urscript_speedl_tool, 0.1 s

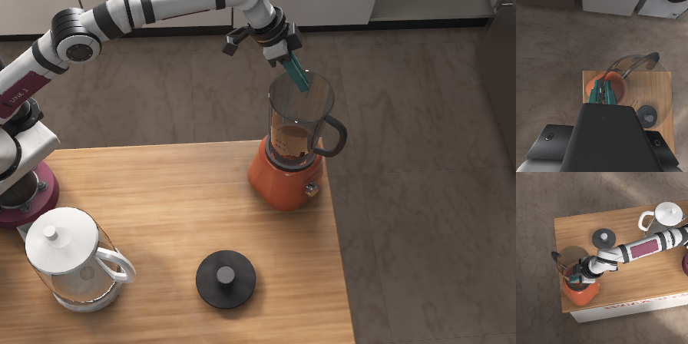R 132 859 646, 49 86 -10, -2 -11 -99, 6. Camera 1162, 5 89 46, 100 -5 0

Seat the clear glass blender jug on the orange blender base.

speedl(in_tool([-0.004, 0.005, 0.012, 0.16, -0.01, 0.07]), a=5)
rq_move(146)
